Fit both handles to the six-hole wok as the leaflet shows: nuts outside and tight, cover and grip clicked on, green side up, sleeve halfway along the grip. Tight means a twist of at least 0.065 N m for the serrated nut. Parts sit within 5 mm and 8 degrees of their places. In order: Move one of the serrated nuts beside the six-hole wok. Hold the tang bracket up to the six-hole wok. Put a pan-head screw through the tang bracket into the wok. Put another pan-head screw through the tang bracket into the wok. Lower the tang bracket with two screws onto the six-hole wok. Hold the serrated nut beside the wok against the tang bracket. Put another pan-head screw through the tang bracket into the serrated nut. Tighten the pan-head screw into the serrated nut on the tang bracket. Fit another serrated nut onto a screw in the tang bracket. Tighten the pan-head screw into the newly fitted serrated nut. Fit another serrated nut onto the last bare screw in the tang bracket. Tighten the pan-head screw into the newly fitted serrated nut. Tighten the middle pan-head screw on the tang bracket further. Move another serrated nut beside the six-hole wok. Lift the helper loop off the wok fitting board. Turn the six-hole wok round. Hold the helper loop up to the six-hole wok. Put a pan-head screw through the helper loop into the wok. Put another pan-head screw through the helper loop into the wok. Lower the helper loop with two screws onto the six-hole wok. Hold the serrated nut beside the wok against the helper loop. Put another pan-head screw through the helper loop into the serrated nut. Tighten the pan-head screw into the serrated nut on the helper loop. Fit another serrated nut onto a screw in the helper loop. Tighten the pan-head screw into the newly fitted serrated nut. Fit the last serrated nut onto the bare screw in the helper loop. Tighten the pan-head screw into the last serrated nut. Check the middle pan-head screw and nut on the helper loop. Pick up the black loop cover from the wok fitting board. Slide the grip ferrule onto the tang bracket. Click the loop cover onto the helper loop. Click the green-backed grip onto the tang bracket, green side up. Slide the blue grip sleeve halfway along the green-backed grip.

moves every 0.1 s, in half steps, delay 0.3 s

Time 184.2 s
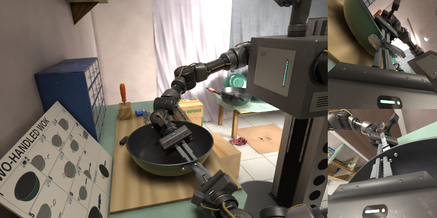C521 R519597383547529417415540466008e522555496 L521599382469492595570431517007e602565313

R499498498553532405500
R500498500551532410500
R500498500533520443500
R500498500513508476500
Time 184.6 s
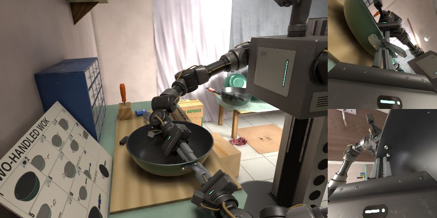C521 R519597383547529417458590507008e524559495 L521599382469492595570431517007e602565313

hold
hold
R500498500498500501510
R500498500498500501505
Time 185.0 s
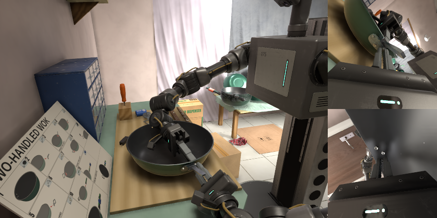C521 R519597383547529417501594534008e525561493 L521599382469492595570431517007e602565312

hold
hold
hold
hold
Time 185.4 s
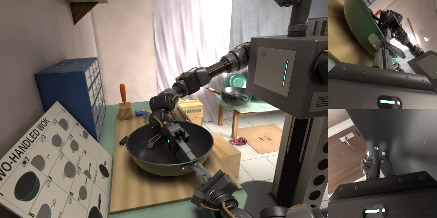C521 R519597383547529417501594533015e525561493 L521599382469492595570431517007e602565312

hold
hold
R500500500
R497498503
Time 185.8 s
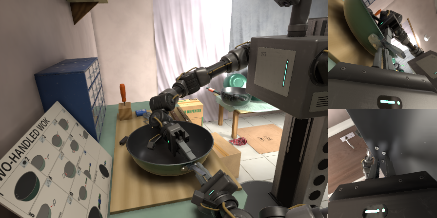C521 R519597383547529417501594533016e525561493 L521599382469492595570431517007e602565313

R496498506496498506500
R496498506477488537500
R499500503458476570500
R499498503447468591500
R501498502446468593500
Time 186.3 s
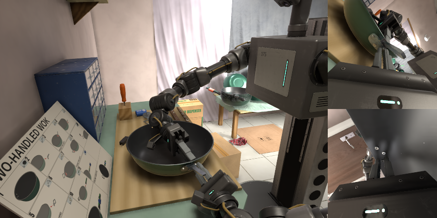C521 R518597384547529417500595532013e525561494 L521599382469492595570431517007e602565313

R498498501444468594500
R500500500444468592500
R500500500444468594500
R503500501446468593500
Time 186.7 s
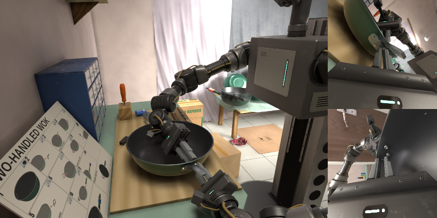C521 R518596384547529417444583497013e523558496 L521599382469492595570431517007e602565313

R501500502444468594500
R500500500444468592500
R500500500444468592500
R500498500446468593500
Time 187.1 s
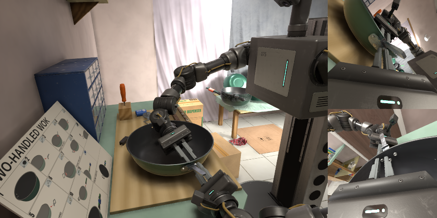C521 R518597384547529417412523458013e522554497 L521599382469492595570431517007e602565313

R501500502444468594500
R501500502444468594500
R500502500444468594500
R499498498448470588500
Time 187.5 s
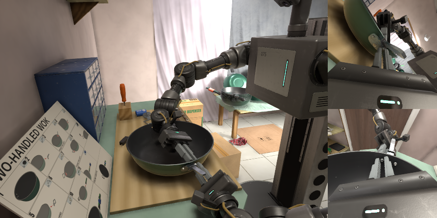C521 R518597384547528416433450445013e521551495 L521599382469492595570431517007e602565313

R501500497467480557500
R505502496487492524500
R505502496
hold
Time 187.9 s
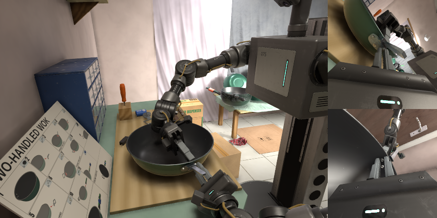C521 R518597384547528416494407465013e522548493 L521599382469492595570431517007e602565313

R500500500
R500500500499500498487
hold
hold
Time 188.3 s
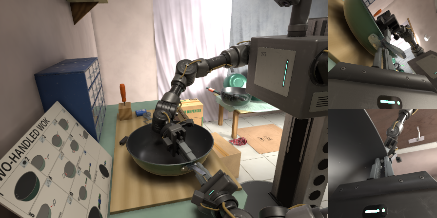C521 R519597383547528417505405470013e522548491 L521599382469492595570431517007e602565313

hold
R500498500504502494500
R500498500523512463500
R500498500542524430500
R500498500551532410500
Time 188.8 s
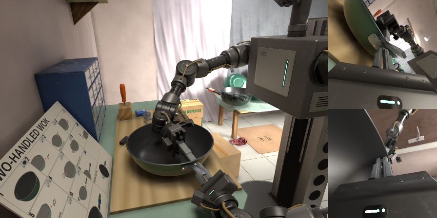C521 R519597383547528416505404471008e522549491 L521599382469492595570431517007e602565313

R500498500554534407500
R500498500555532404500
R500498500555532404500
R500498500553534405500
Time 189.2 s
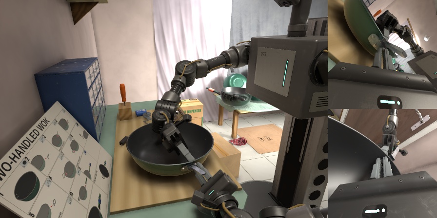C521 R519597383547529417463421452008e522549493 L521599382469492595570431517007e602565313

R500500500554534407500
R500500500555532404500
R500498500554532407500
R500498500554534407500
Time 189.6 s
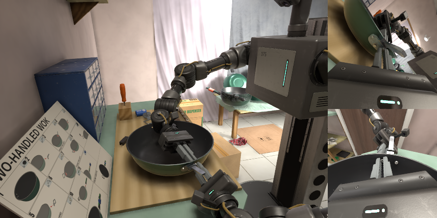C521 R519597383547529417417484447008e522553495 L521599382469492595571431517007e602565313

R500498500556534406500
R500498500555534404500
R500498500555534404500
R500498500554532407500
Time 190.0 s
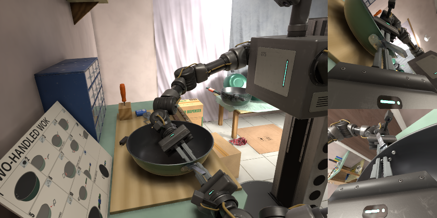C521 R519597383547529417421556475008e523556496 L521599382469492595570431517007e602565313

R500498500550530413500
R500498500531520444500
hold
R500498500500500496500
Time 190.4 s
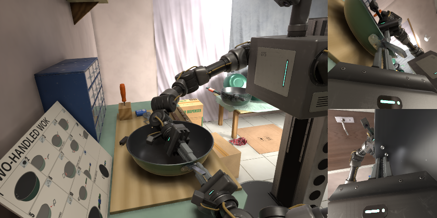C521 R519597383547529417475595519008e524560494 L521599382469492595570431517007e602565312

hold
R500498500500500500500
hold
hold
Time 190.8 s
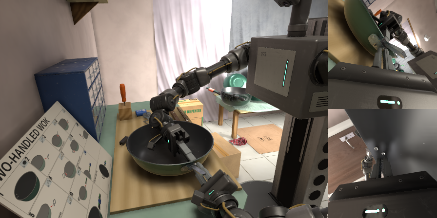C521 R519597383547529417501594533008e525561493 L521599382469492595570431517007e602565312

L501498502
R500496500
L501496502
R500496500497500499510
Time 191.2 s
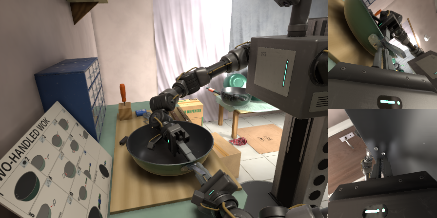C521 R519597383547529417501594534008e525561493 L521599382469492595570431517007e602565312

R499496498497500499504
hold
hold
R501500502
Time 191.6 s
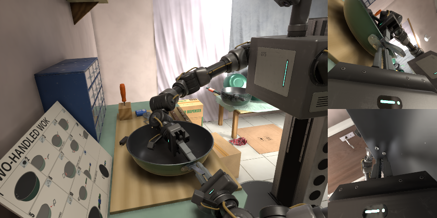C521 R519597383547528417501594533009e525561493 L521598382469492595570431517007e602564312

hold
hold
R498498505
R497498508496498506500
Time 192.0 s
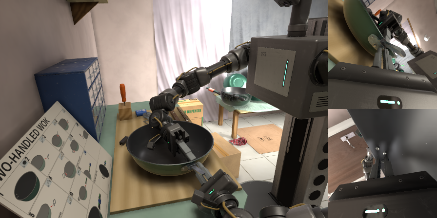C521 R519596383547528417501595533012e525561493 L521598382469492595570431517007e602564312

R496498506479488536500
R499500503460476571500
R501498502447470591500
R501500502444468594500
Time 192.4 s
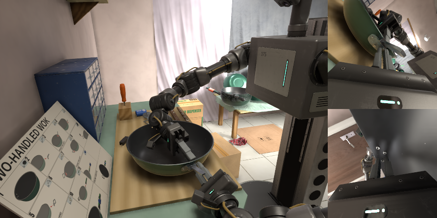C521 R518596384547528417500595532012e525561494 L521598382469492595570431517007e602564312

R498500501444468594500
R500500500444468594500
R502498499444468594500
R501500502446468593500
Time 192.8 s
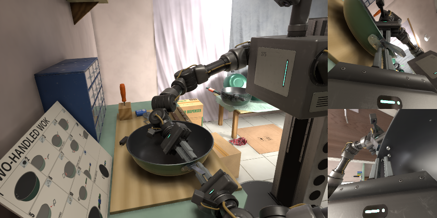C521 R518596384547529417438578492012e523558496 L521598382469492595570431517007e602564312

R501500502445468591500
R501500502444468592500
R500498500444468592500
R500498500444468594500
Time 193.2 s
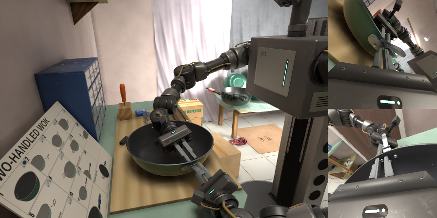C521 R518596384547529417412514455012e522554497 L521598382469492595570431517007e602564312

R500500500446468593500
R500500500444468594500
R500500500444468594500
R500500500448470588500
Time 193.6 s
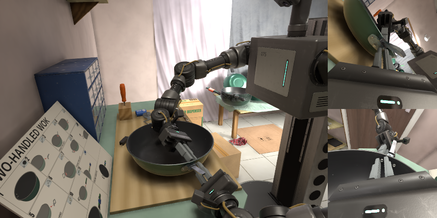C521 R518596384547528416439441446012e521551496 L521598382469492595570431517007e602564312

R501500497467480557500
R505502496486492522500
R505502496
hold
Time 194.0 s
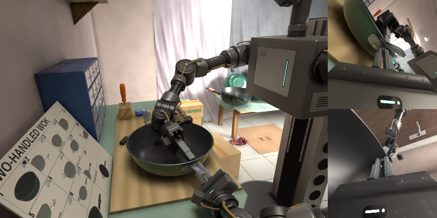C521 R518596384547528417500405468012e522548493 L521598382469492595570431517007e602564312

hold
hold
R500498500500500500488
hold
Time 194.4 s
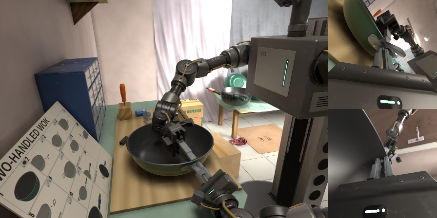C521 R519596383548528417505404471012e522548491 L521598382469492595570431517007e602564312

hold
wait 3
R500498500
hold
R500498500511508482500
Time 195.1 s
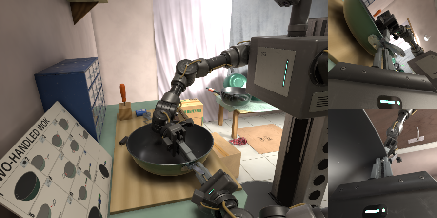C521 R519597383548528417505405471008e522548491 L521598382469492595570431517007e602564312

R500498500532520445500
R500498500547528416500
R500498500554532407500
R502498499554532407500
R502496499553534405500
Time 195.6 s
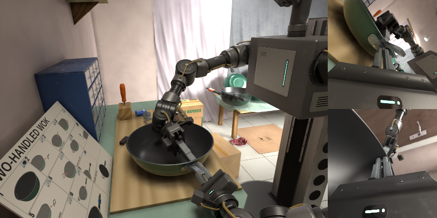C521 R519597383547529417487409461008e522548492 L521598382469492595570431517007e602564312

R502496499553534405500
R500496500555534404500
R500496500555534404500
R500498500555534404500
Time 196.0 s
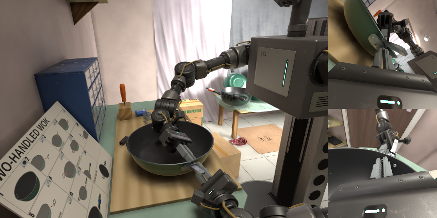C521 R519597383547529417429456445008e522551495 L521598382469492595570431517007e602564312

R499498498554532407500
R499498498554534407500
R499496498556534406500e512526492
R500498500555534404500
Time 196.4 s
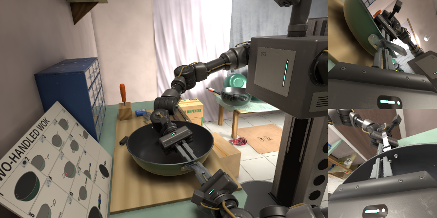C521 R519597383547529417413531461008e522555496 L521598382469492595570431517007e602564312

R500498500553534405500
R499498498554534407500
R499498498543526425500
R499498498522514461500
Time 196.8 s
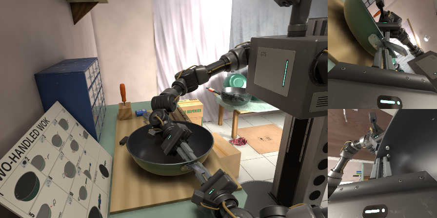C521 R519597383548529417451587502008e524559494 L521598382469492595570431517007e602564312

hold
hold
R500498500498500501510
R500498500498500501504
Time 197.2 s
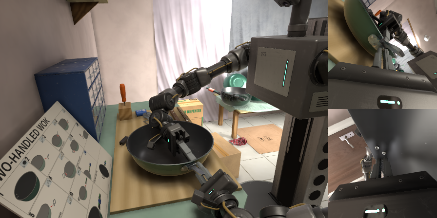C521 R519597383547529417500595533008e526562492 L521598382469492595570431517007e602564312

hold
R500500500
hold
R497498503
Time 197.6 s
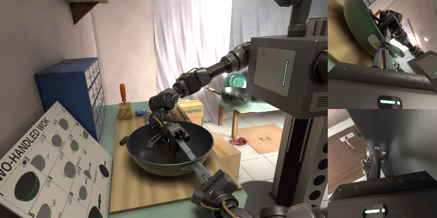C521 R519596383547529417501594533018e526561492 L521598382469492595570431517007e602564312

R496498506496498506500
R496498506477488537500
R499498503458476570500
R499498503447468591500
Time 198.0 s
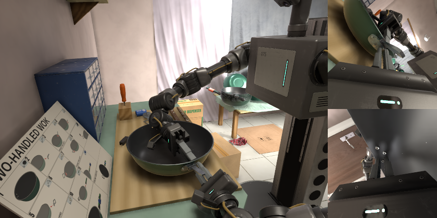C521 R519596383547529417501594533012e526562492 L521598382469492595570431517007e602564312

R501500502446468593500
R501500502444468594500
R501500502444468594500
R498500501444468592500
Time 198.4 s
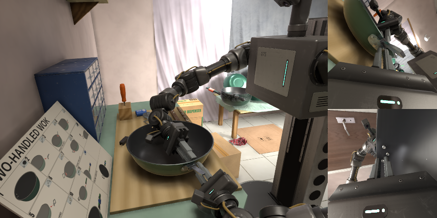C521 R518596384547529417459591508012e524559495 L521598382469492595570431517007e602564312

R500500500444468594500
R500500500444468594500
R500498500444468594500
R503500501444468594500
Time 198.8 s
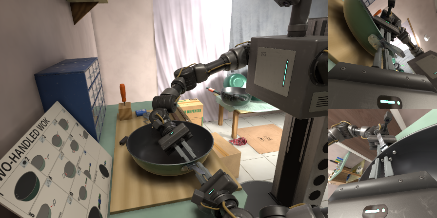C521 R518596384547528417415541466012e522556497 L521598382469492595570431517007e602564312

R500498500444468594500
R500500500445468591500
R500500500444468594500
R501500502446468593500
